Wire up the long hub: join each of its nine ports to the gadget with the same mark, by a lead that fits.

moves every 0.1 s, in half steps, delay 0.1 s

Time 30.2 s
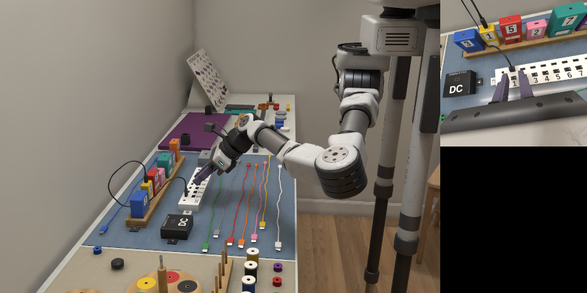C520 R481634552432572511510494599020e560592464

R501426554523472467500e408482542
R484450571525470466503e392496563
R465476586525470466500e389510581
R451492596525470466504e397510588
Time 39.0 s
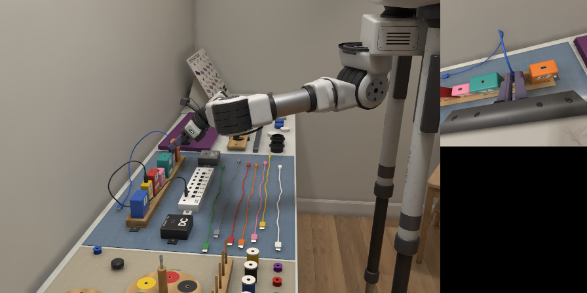C520 R456633612426567511515500599007e506578517

R500530500
R500518500498500493500
R500506500500500494500
R500502500
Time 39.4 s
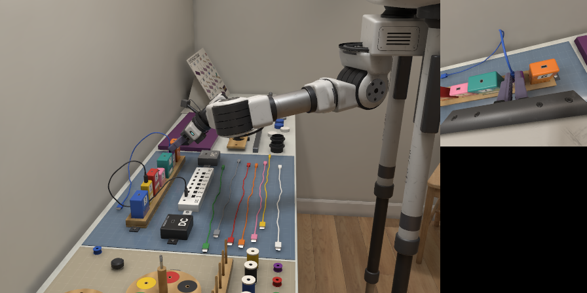C520 R456633611426566511514500599007e507578517

hold
R502502501498500499500
hold
hold
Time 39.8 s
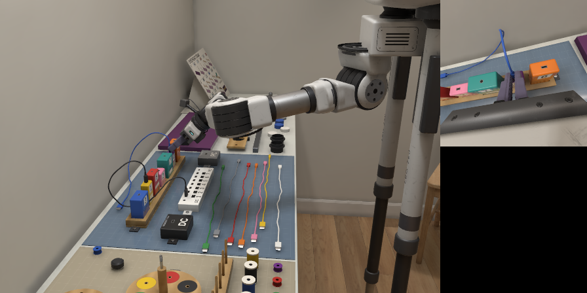C520 R456633612427567511514500599007e507578517

R500502500500500497510
R500502500500500497506
hold
R500502500
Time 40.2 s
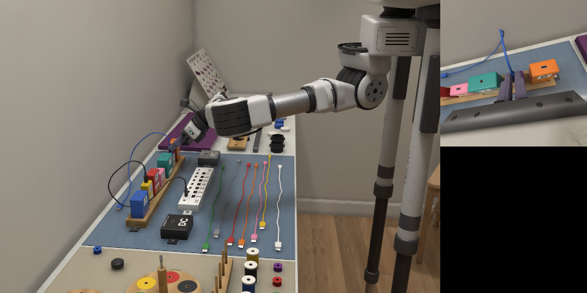C520 R456633612427568510514500599012e506578517

hold
hold
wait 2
R513488498
R527474494e501480490
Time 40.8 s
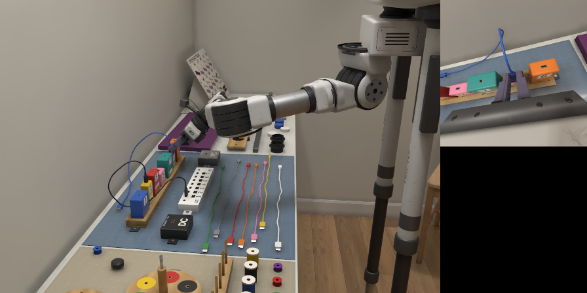C520 R457633612428568510514500599013e507578517

R533458489495504496500
R529450482488510492500
R519442472479518487500
R509440463472524481503
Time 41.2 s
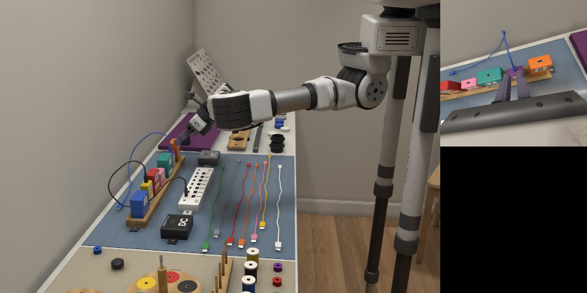C520 R462626609430570510518504598013e507572514

R496452456467526477500e512428471
R480470450467528477506e513440479
R465488446466528475500e512454484
R456502444466528475504e508468491
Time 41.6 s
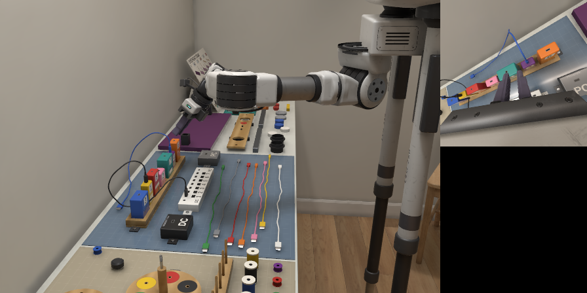C520 R461615599445583504541522589019e510556508

R452508442466530475500e504476498
R451508441466530475504
R450510438466528475500
R449510440466528478504
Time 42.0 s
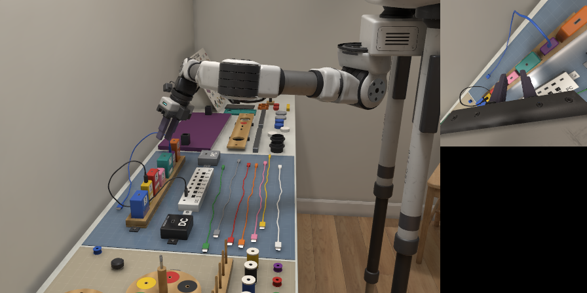C520 R452616588459591494561532573027e510552508

R449508440466530478500
R450508438464530477504e490490533
R450508438464530477500e487492539
R449508440464528477503e486500544
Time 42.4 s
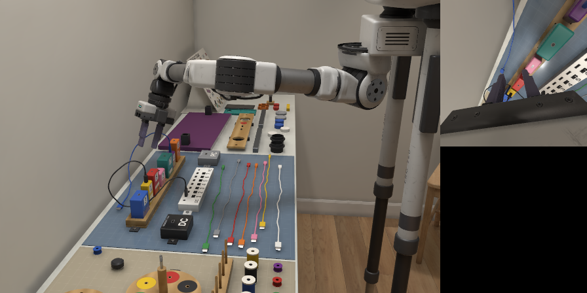C520 R442618574473594478580535549035e508551514

R452514442467528477500e485508545
R458524445467530477500
R465534449464530477500
R473544455464530477500
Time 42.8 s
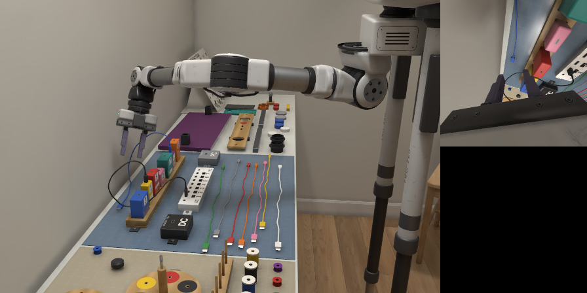C520 R432621562483590460593528523038e505553523

R480552462467528480500
R486556467472526481500
R488554471473524482500
R490552472472522484500
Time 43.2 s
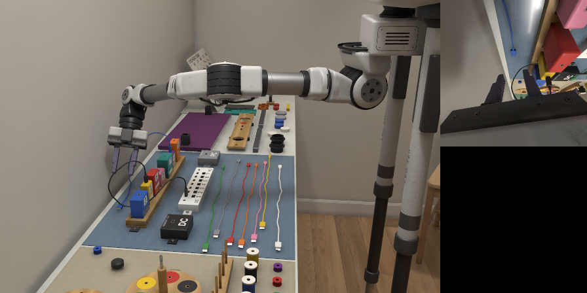C520 R427632553487581443599514498038e502560532

R491546477476518485500
R493534483484514488500e498522527
R495518490491508495500
R498506496496504499500
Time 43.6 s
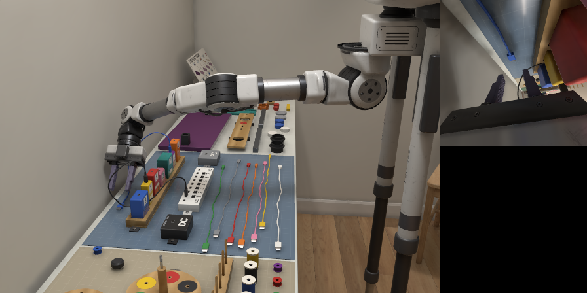C520 R425642548488572432599501483038e502568539

hold
R502500501
R502502501500500500485
R500514500
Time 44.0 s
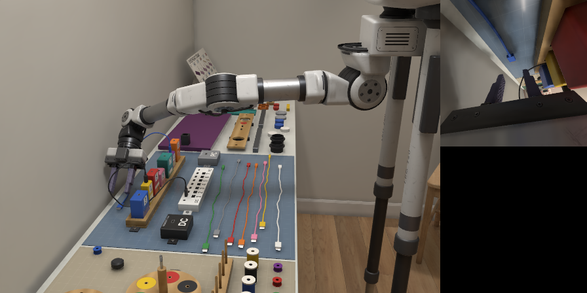C520 R425642547487571430598500481038e502568540

R500526500502498501500
R502532501
R502530501
R502524501500498500500
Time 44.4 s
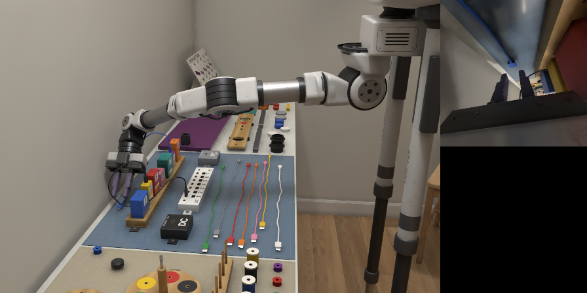C520 R425647547487571431598500482023e502571541

R501520498
R498518499
R500516500
R500510500
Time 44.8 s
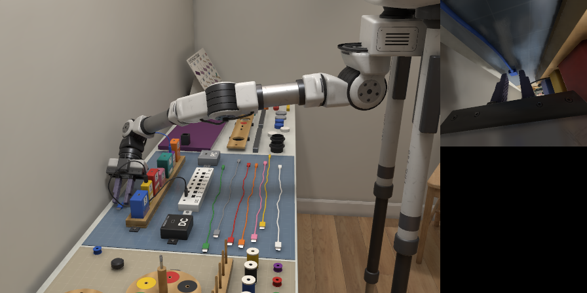C520 R425652547488571431599500483023e502575542

hold
hold
R500504500500500500477
hold
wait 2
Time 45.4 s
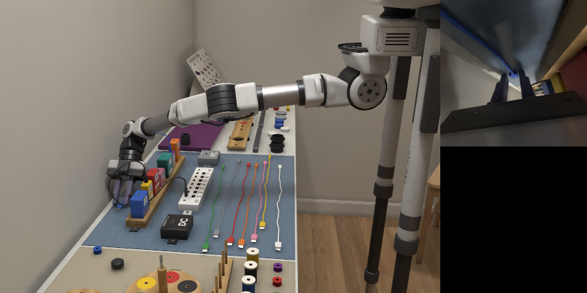C520 R425652548488571430599500483023e502575543

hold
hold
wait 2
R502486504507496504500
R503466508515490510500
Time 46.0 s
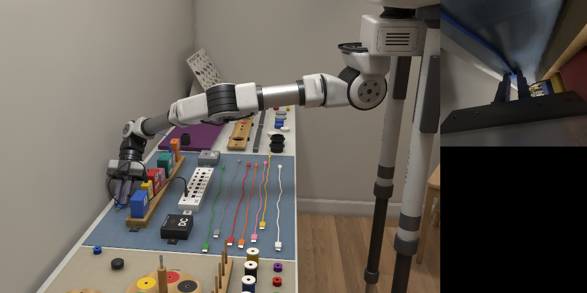C520 R426652548488571430599500483014e502575543

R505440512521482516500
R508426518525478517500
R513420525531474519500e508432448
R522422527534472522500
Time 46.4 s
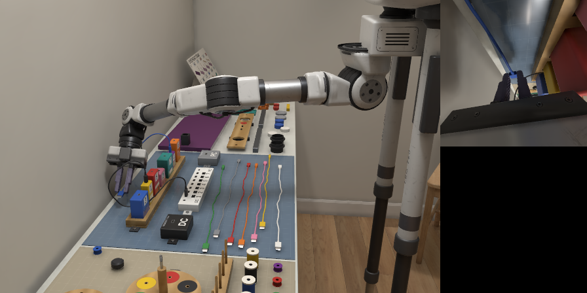C520 R427641550488579439599512495016e502567534

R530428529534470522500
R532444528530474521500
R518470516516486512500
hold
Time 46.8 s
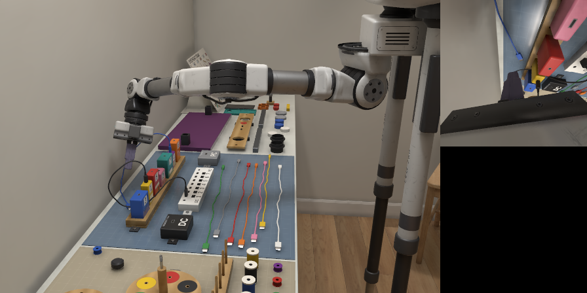C520 R432626556484589456594527519000e505555521

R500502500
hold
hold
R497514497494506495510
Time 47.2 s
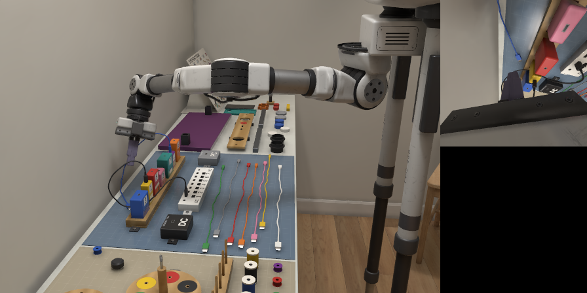C520 R433625557484589458594527522000e506554520

R492530493486512488500
R491542489482516481500
R489546488479520479516
R488550490479520479500
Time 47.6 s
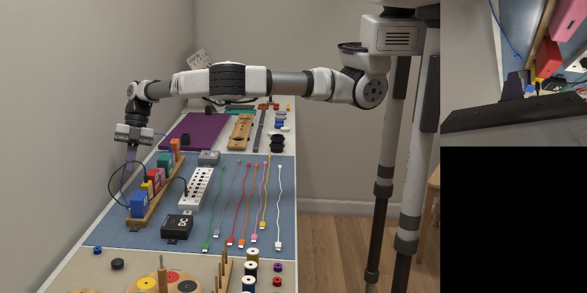C520 R432630556488587452597521513000e504558525

R488550490477520480513
R488552490479520482500
R488552490480518483500
R492546493486512488500e499534541
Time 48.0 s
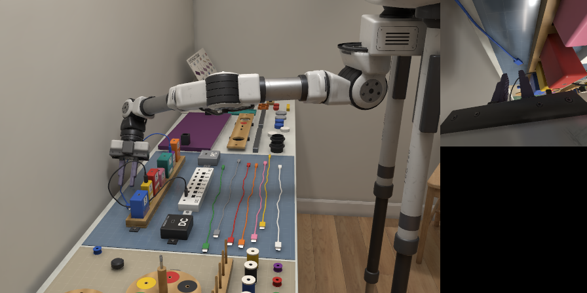C520 R429641553493580440600506496022e502567536

R496540499494506495500e500524527
R498534499e500518516
R500530500e502520507
R500518500e502512501
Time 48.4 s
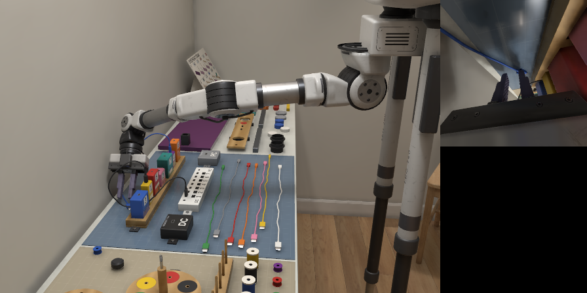C520 R428651552494576436600500490022e502574543

hold
hold
R499502502500500500478
hold
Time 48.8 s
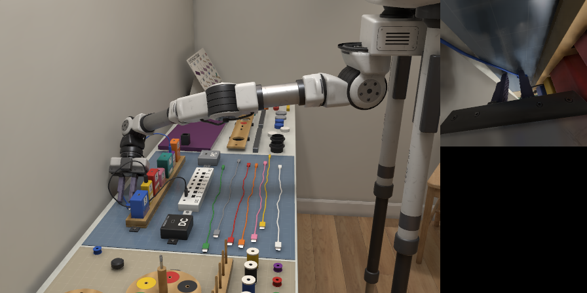C520 R428652552494576436600500490022e502575543

hold
hold
hold
hold
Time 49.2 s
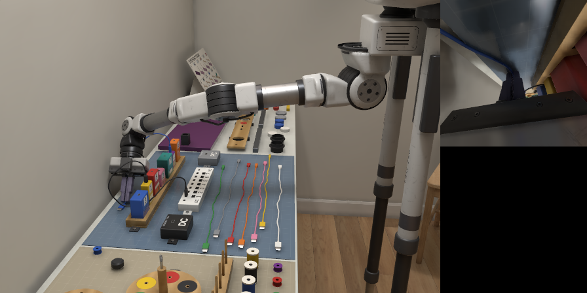C520 R428652552493576436600500490002e502575543

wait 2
R502502510
R503500521
R503500530
R502500528
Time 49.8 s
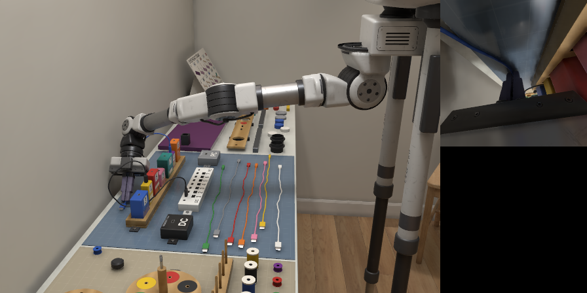C520 R428652554494576435600500490002e502575545

R503500527
R503498524500500500514
R501498514
hold
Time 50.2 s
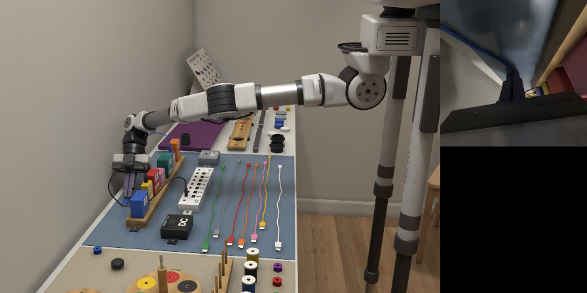C520 R429652560494576436600500490002e502576549

hold
R500500500
hold
hold
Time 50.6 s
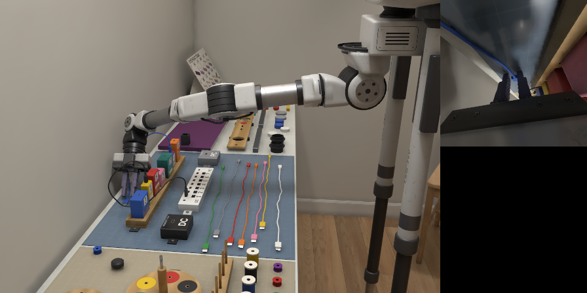C520 R429652560494576436600500490016e502576550

hold
R498490487497502500512
R495478475492504501524
R495474469489504501500
R495476472489504501500
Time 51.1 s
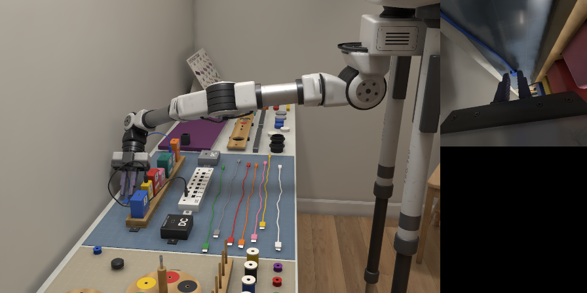C520 R428649557492574433599500488021e502575548

R497484482493504502500
R500494494
hold
hold
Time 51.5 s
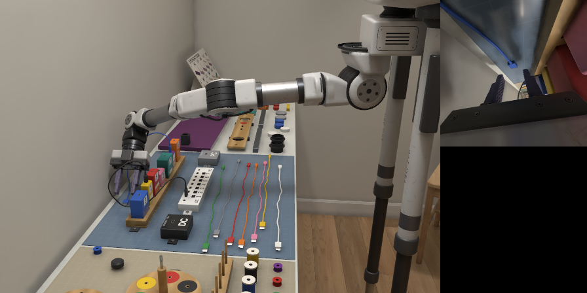C520 R428647554490571430599500486040e502573545

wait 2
R501510498500498500484
R501520498498496499500
R503524500e501512517
R502520501
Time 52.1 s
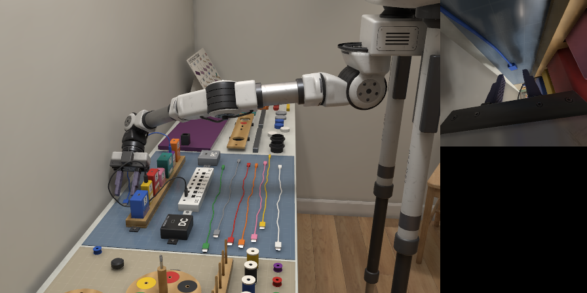C520 R428649554491571430599500488030e502575546

R498514499
R500514500
R500510500
hold
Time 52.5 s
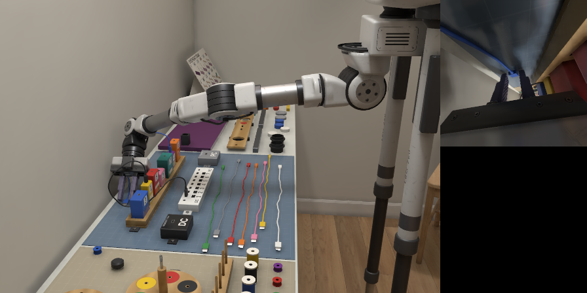C520 R428652554492571430599499488024e502576548

hold
R500504500500500500476
hold
hold
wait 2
